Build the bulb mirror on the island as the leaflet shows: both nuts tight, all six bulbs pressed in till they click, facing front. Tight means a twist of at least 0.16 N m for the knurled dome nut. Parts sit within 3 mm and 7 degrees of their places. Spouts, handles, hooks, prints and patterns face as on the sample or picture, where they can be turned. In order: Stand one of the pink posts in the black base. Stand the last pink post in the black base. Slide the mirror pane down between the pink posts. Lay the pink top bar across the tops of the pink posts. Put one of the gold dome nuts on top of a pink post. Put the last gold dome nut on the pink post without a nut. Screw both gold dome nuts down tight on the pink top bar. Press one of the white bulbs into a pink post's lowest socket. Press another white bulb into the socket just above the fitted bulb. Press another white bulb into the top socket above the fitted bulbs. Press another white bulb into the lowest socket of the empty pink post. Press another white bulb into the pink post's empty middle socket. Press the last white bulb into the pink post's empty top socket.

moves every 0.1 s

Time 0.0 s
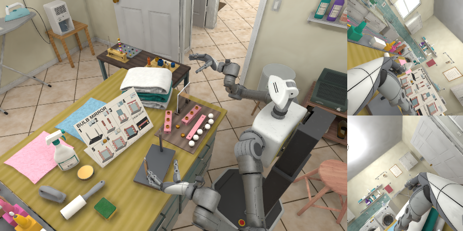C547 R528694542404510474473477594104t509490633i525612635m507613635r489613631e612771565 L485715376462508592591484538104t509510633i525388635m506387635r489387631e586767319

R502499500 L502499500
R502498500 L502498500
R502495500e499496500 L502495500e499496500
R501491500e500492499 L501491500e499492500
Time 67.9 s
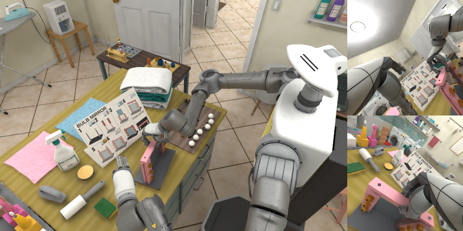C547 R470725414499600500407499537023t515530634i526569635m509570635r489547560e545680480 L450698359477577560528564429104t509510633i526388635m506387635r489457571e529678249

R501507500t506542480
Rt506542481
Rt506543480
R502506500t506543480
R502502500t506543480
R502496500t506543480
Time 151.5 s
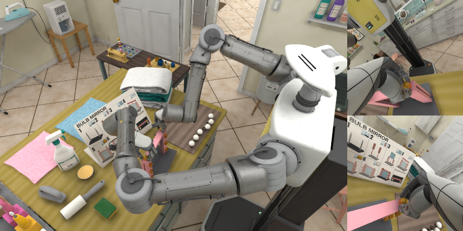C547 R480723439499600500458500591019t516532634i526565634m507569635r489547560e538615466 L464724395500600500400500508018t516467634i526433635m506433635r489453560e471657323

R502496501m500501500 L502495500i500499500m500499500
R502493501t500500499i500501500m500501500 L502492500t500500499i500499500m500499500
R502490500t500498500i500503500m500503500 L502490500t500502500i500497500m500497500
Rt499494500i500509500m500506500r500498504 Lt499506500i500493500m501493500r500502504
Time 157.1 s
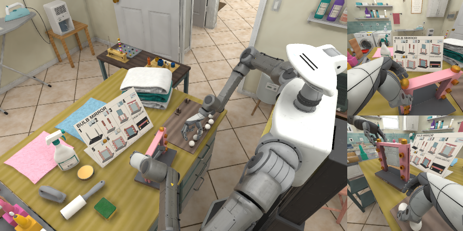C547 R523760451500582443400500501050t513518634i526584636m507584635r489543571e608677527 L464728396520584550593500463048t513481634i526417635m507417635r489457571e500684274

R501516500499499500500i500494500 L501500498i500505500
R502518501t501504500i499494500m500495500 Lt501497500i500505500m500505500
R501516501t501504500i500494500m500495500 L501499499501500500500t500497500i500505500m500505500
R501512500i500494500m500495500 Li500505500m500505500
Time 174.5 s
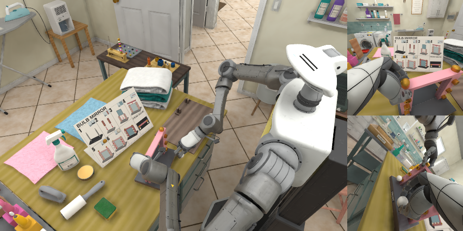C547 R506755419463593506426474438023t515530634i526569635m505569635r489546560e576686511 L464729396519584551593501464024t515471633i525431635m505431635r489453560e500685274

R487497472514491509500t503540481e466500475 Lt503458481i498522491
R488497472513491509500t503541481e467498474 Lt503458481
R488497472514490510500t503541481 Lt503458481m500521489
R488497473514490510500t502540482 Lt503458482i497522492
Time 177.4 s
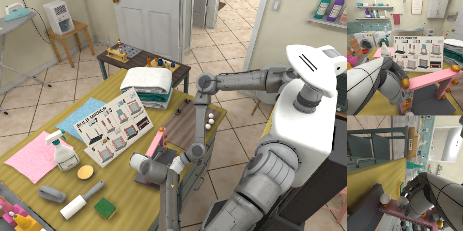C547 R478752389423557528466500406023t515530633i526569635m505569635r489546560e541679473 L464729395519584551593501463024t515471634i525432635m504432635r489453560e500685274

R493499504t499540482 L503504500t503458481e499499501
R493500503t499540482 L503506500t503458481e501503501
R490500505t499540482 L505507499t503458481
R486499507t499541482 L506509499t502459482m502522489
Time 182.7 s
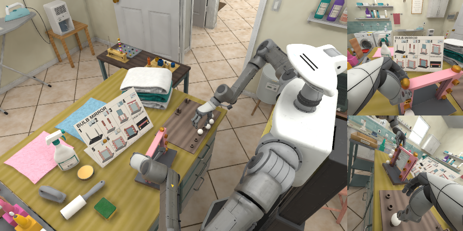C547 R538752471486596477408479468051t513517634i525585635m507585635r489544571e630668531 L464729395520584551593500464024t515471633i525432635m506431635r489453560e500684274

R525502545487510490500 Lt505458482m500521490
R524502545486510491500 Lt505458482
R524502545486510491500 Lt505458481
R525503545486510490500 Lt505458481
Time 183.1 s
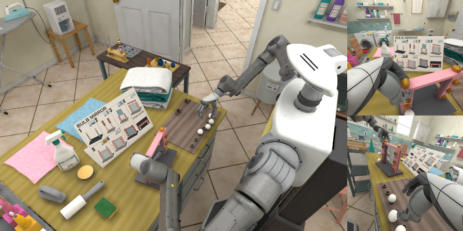C547 R548752490495591459402488485051t513517634i525585635m507585635r489544571e643662531 L464729396520584551593500464024t515471633i525432635m507431635r489453560e500684274

R525503544487510490500e511488499 Lt505458482
R523507541487509491500 Lt505458482
R521512536489508492500 Lt505458481
R514515525493505495500 Lt505458482
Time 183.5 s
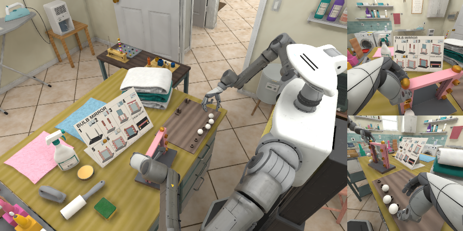C547 R558756506500583444400499499051t513517634i525585635m507584635r489544571e647659530 L464729396520584551593500464024t515471633i525432635m507431635r489453560e500684274

R507515511497503497500 Lt505458482
R503510502499501499500 Lt505458482
R501504499 Lt505458482
Lt505458482
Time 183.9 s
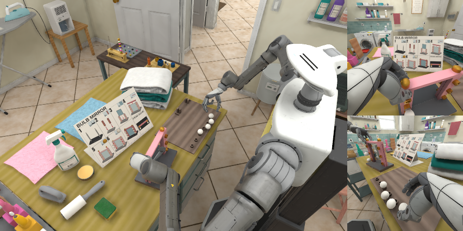C547 R558760507500582442400500501051t513517634i525585635m507585635r489544571e647662530 L464729396520584551593500464024t515471634i525432635m507431635r489453560e500684274

Lt505458482
Lt505458482
Lt505458482
Lt505458482
R500499499 L500500498t505458482
Lt505458482
Lt505458481
Lt505458481
Lt505458481
R501501498t501503500i500497500m500497500 Lt505458482
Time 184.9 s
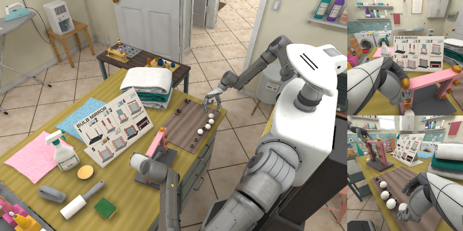C547 R558760507500582443400500500051t513517634i525585635m507585635r489544571e647662530 L464729396520584551593500464024t515471633i525432635m507431635r489453560e500684274

R501507498t501506500i500495500m500495500 Lt506458481
R500513499m500495500 Lt506458481
R500517500t501505500i500495500m500495500 Lt506458481
R501517499t501504500i500495500m500495500 Lt506458481
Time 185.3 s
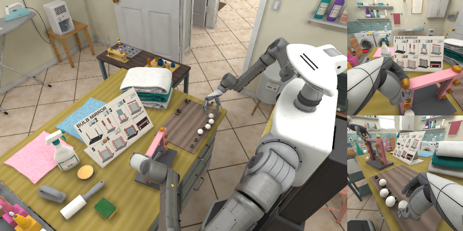C547 R558765507500582442400500500039t514523634i525579635m507579635r489544571e645666530 L464729396520584551593500464024t515471633i525432635m507431635r489453560e500684274

R501514499t501504500i500495500m500495500 Lt506458481
R501510499t501504500i500495500m500495500 L501500499t506458481
R501505499t501504500i500495500m500495500 Lt506458481
R501501499t501504500i500495500m500495500 Lt506458481
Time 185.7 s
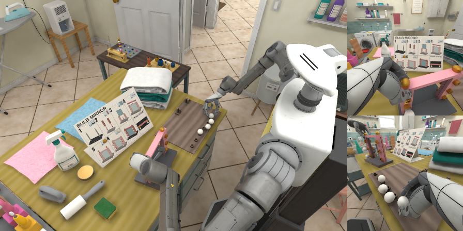C547 R558770507500582442400500500029t515528634i525572635m507573635r489544571e645669529 L464729395520584551593500464024t515471633i525432635m507431635r489453560e500684274

Rt500499500i500495500m500501500 Lt506458481
Rt500505499i500498500m500497499 Lt506458481m499522489
Rt502523493i499491497m499489496r500500498 Lt506458481
Rt504534488i498486495m499484494r500500497 Lt506458481m497522489
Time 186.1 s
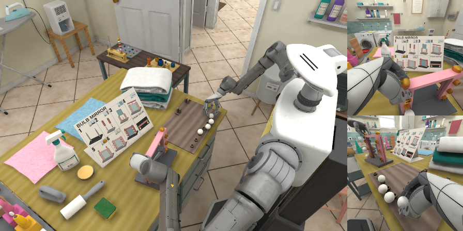C547 R558770507500582443400500500026t515529634i526570636m507572635r489544570e645669529 L464729395520584551593500464024t515471633i525432635m510431635r489453560e500684274

Rt503532489i498486495r500500497 Lt506458481i497521492
Rt503531489i498485495m500484494r500500497 Lt506458481
R500496499t503530489r500500497 Lt506458481m501521489
R500488499500499500500t503530489r500500497 Lt506458481m502521490
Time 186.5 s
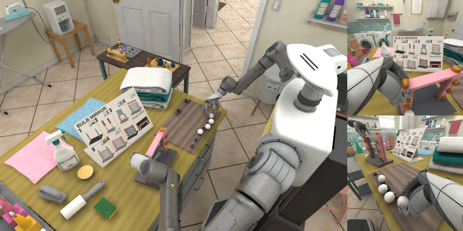C547 R558769507500582443400500500024t515531634i526570635m507571635r489544566e645669529 L464729396520584551593501463024t515471633i524432635m505431635r489453560e500684274

R499478497501499501500t503530488m499484493r500501497 Lt506458481
R497469493502499502500t503530488i497485495r500501497 Lt506458481m498522489
R492468484505497503500t503532487i497484494m499482492r500501497 Lt506458481
R484476470509494506500t504536485i497481493m499480491 Lt506458481
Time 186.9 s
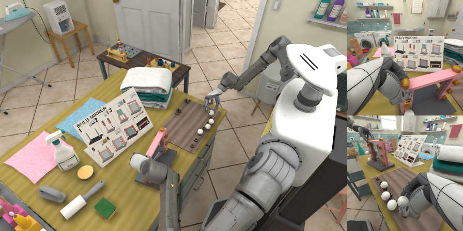C547 R557758504499584446400498498024t515531634i526570635m506571635r489545562e647661530 L464729396520584551593500464024t515471633i525432635m506431635r489453560e500684274

R478485458512491508500t504540482i497479492m499479490r500501498 Lt506458481
R475489453514490509500t503535486i497482494m500481492 Lt506458481
R474490453514491509500t503530489i497485495m501484493r500501499 Lt506458481
R475491454514491510500t503530489 Lt506458481
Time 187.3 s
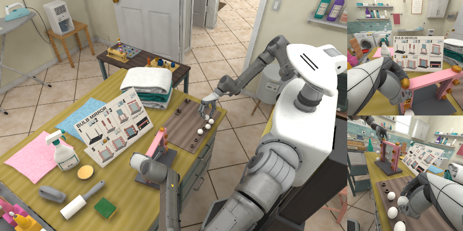C547 R547754487494593463402487483023t515531634i526570635m507571635r489546560e642662531 L464729396520584551593500463024t515471633i525432635m506431635r489453560e500684274

R475491453514490510500t503530489 Lt506458481
R476491453514490510500t503530489 Lt506458481
R476491454514491509500t503532487i498484494m499483493 Lt506458481
R476491454514491509500t503532487e451505500 Lt506458481
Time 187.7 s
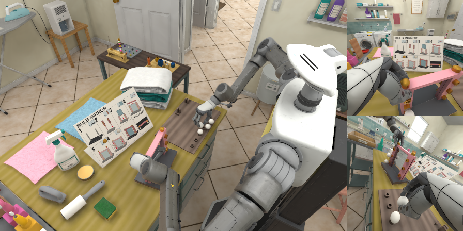C547 R536751468485597481408479467023t515531634i526570635m507571635r489546560e628666532 L464729395520584551593501463024t515471633i525432635m506431635r489453560e500684274

R476492454514490509500t503534486i497483494m499482492e445505497 Lt506458481
R476492453514490510500t504538483i496481493m498480491e442507493 Lt506458481
R476492454514490510500t504538483 Lt506458481
R476492454514491509500t504540482i497480492m499479490 Lt506458481
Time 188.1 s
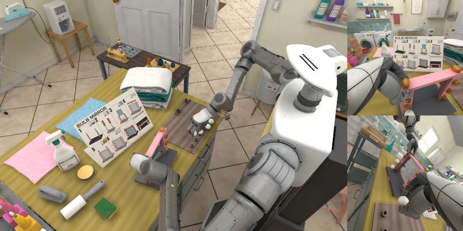C547 R525747449472596498418475449023t515531634i525570635m506571635r489546560e604668529 L464729395520584551593500463024t515471633i525432635m506431635r489453560e500684274

R476492454514491509500t503534486i498482494m500481492 Lt506458481
R476492454514491509500t503534486i497483494m500482492e438506474 Lt506458481
R477493454514490509500t503532488i497484495m500483493e439503470 Lt506458481
R477493455514490510500t503536485i497482493m500481491e441501465 Lt506458481
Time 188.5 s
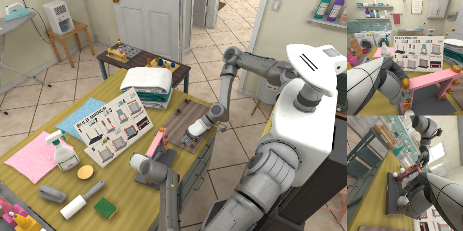C547 R514744430459590513429477434023t515531634i526570635m506571635r489546560e578671518 L464729395520584551593501463024t515471633i525432635m506431635r489453560e500684274

R477493455514491510500t502532487i498484494m500483492 Lt506458481
R477493455514491509500t503536485i497481493m499481491 Lt506458481
R477493455515491509500t504540482i496480492m499479490e451497456 Lt506458481
R477493455514490510500t504541481i496479492m499478490e455494454 Lt506458481
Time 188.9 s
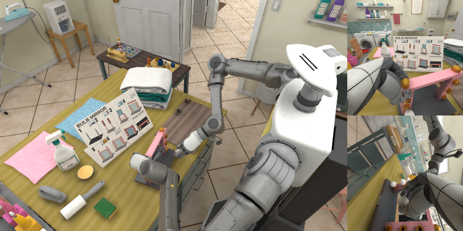C547 R503742412445580524442484421023t515531634i526569635m507571635r489546560e556671500 L464729395520584551593501463024t515471633i525432635m506431635r489453560e500684274

R477493456514490510500t504541481e460493452 Lt506458481
R477493456514490509500t504541481e464492450 Lt506458481
R477493459513491509500t504541481e470491454 Lt506458481
R475494465512492508500t504541481e476490459 Lt506458481
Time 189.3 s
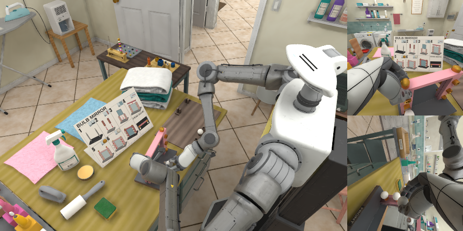C547 R492739393431565531455494411023t515531634i526569635m508571635r489546560e541668479 L464729395520584551593501463024t515471633i525432635m506431635r489453560e500684274

R474495476509493507500t504541481e483490468 Lt506458481
R479496490505496504500t504541481e492493485 Lt506458481
R486498500t504541481e498496497 Lt506458481
Rt504541481e500499500 Lt506458481
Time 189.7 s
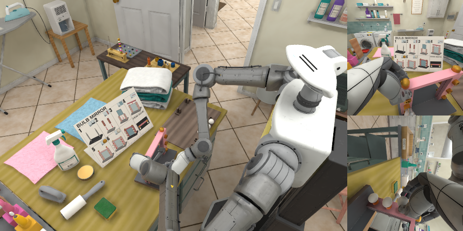C547 R482737387425558532461500408023t515531634i526569635m508571635r489546560e536665471 L464729395520584551593501464024t515471633i525432635m506431635r489453560e500684274

R499499502t504541481 Lt506458481
Rt504541481 Lt506458481
Rt504541481 Lt506458481
Rt504541481 Lt506458481
R502499501t504541481 Lt506458481
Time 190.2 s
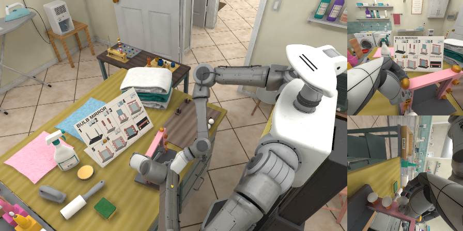C547 R482737387425558532461499408023t515531634i526569635m508571635r489546560e536665471 L464729395520584551593501464024t515471633i525432635m506431635r489453560e500684274

R502499502t504541481 Lt506458481
R502499502t504541481 Lt506458481
Rt504541481 Lt506458481
Rt504541481 Lt506458481
Rt504541481 Lt506458481
Rt504541480 Lt506458481
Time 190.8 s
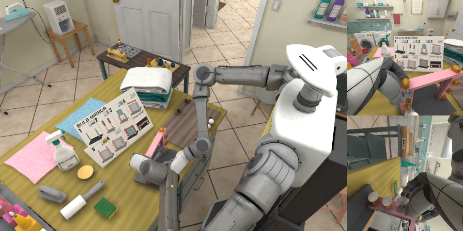C547 R482737388425558532461499408023t515531634i526569635m508571635r489546560e536665472 L464729395520584551593501464024t515471633i525432635m506431635r489453560e500684274

R499499501501500500500t504541480 Lt506458481
R495498502t504541481m498478489 Lt506458481
R493498503t504541481 Lt506458481
R494499503t504541481 Lt506458481
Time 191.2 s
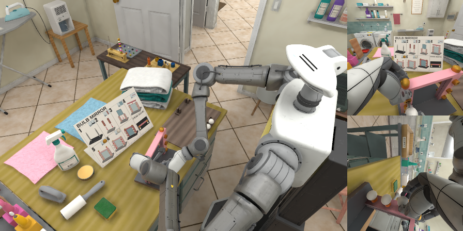C547 R479737388425557532461500408023t515531634i526569635m508571635r489546560e536664471 L464729395520584551593501464024t515471633i525432635m506431635r489453560e500684274

R497499503t504541481 Lt506458481i498521492
Rt504541481 Lt506458481
Rt504541481 Lt506458481
Rt504541481 Lt506458481
Rt503536485i497482494m498480491 Lt506458481
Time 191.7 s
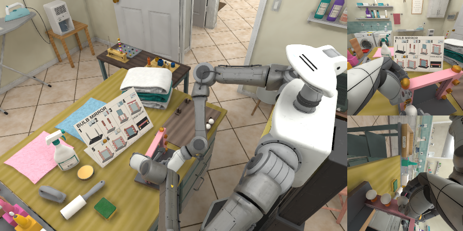C547 R479737389425558532461500408023t515531634i526569635m508571635r489546560e536664472 L464729395520584551593500464024t515471633i526432635m506431635r489453560e500684274

R499499502t503535485 Lt506458481
R496499503t504539482i497480492m499478490 L502501500t506458481
R493499504t504541481i497478492m499477489 L503501500t506458481
R493499504t504541481 L504502499t506458481
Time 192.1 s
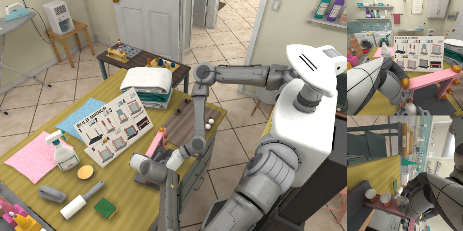C547 R477737389425558532461500408023t515531634i526569635m506571635r489546560e537664472 L464729395519584551593501464024t515471633i526431635m506431635r489453560e500684274

R491499505t504541481i497479492 L505502499t506459482
R487499506t504541481m501478490 L506503499t506460482i497523491m499524488
R485499508t504541481e499497499 L507503498t506462483
R483499510t505542480m502480491 L509503498t505461482m501524489
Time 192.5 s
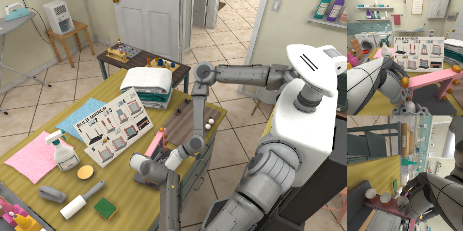C547 R476737389425558531462500408022t515531634i527569635m505570635r489546560e536663472 L464729395518584551593502464024t516467633i527427636m501427636r489453560e501684273

R482499510501501502500t505542480 Lt504462482
R483499510t505542480 Lt504464482
Rt505542481 Lt504467483m501530487
Rt505542481 Lt503468483
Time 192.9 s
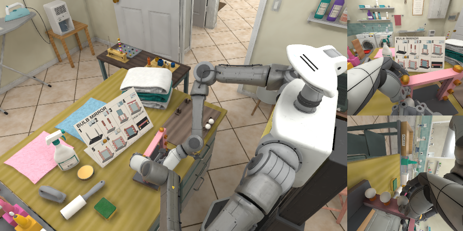C547 R474737390425558531462500408023t515531633i528569635m508571635r489546560e536663472 L463729394517584552594502465024t517461632i530422637m507421637r489453560e501685273

R493500507t505542481 L510501501t503469484i493532490
R500500503t505541481 L509501501t503469484
R507500500t505541480 L507501502t503469484
R512500498t505541480 L505500502t503468484
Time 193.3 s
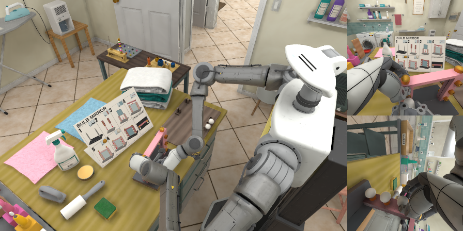C547 R474737390425557532461500408023t516532633i528569635m508571635r489546560e536663472 L463729395518584552594501465023t516463632i530425637m510423637r489453560e501685274

R513500497t505541480m498478490 L503501502t504465482i493528490m496528488
R511500496t505541481e498498496 L502501502t504463482i493525491m496524490
R509500496t505541481e498498496 Lt505461482i494522492
Rt505541481 Lt505460481
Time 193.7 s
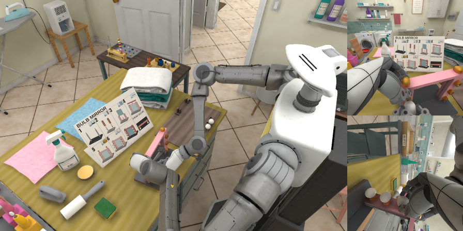C547 R477737390424556533461500408022t515531634i527569635m507571635r489546560e536663472 L464729395519584551593500464024t515469633i526429636m506428636r489453560e500684274

R507499497t505542481i495480493 Lt505460481
Rt505542480 Lt504460481
Rt505542480i496480492 Lt504460481
Rt503527491i498487496m499486495 Lt502474491i498513496m500513495
R504499497t500505499i500498499m500498499 L500500500t500495499i500502500m500502500
R503500498t500499500i500501500m501500500 L501499500t500499500i500499500m500499500
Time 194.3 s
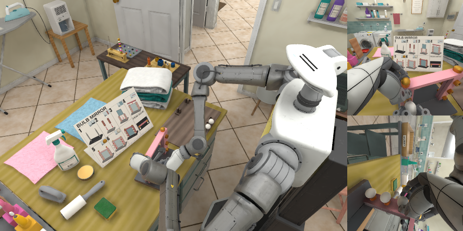C547 R477737390424557532461500408024t515530634i527569635m506571636r489546560e536663472 L464729395520584551593500463025t515470634i527429636m506429636r489453560e500684274

Rm501501500 Lt500500499m500499500
Rt500501499i500501500m500501500 Lt500499500i500499500m500499500
R503499499t500501500i500501500m500501500 Lt500500499i500499500m500499500
R507498498t500498499i500504500m500504499 Lt500502500i500496500m500496500
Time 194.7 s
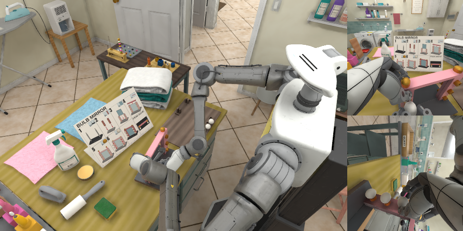C547 R477737389424557532461500408028t515528634i527571635m507573636r489546560e536664472 L464729395520584551593500464029t515472634i527428636m506427636r489453560e500684274

R514496495t499493499i500508500m500507499r500498504 Lt499506500i499493499m500493499r500502504
R522494494499501500500t499491500i499510500m500509500r500497507 L501495501t498510500i499491499m500491499r500501505
R531493497497502499500t498491500i499510500m500509500r500497507e501501502 L503487503i499492500m500493500r500501506
R535495505494504497500i499506500m500505500r500499506 L505481509t499504500r500501506
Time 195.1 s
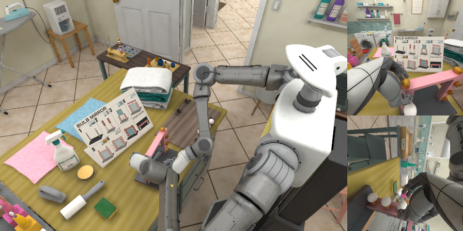C547 R486735387425558532460499408047t514519634i526582635m507583635r489543566e537664472 L464727395520584551593500464047t513481633i526418635m506418635r489455565e500683274

R533498519490507495500r500500504 L510479520m501499500r500501505
R528502532487510494500r500501503 L515483532500501500500t500500501r500501504
R524505538486511493500e527515541 L519491541r500501502e483517536
R523505539486511493500r500500501e529511539 L521497546500501500500
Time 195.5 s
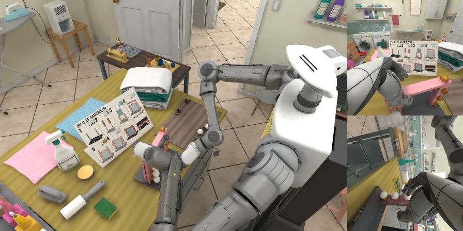C547 R498736398435570529448487415052t513517633i526584635m507585635r489544571e545670486 L469721407520584551593500463050t513482634i525416636m507417635r489456571e494687284

R522505537486511493500e533511540 L521500546
R523505536486511493500e537511540 L521500545500501500500
R523505537486511494500e541510539 L521501544
R523505538486511494500e544507538 L519504540500501500500
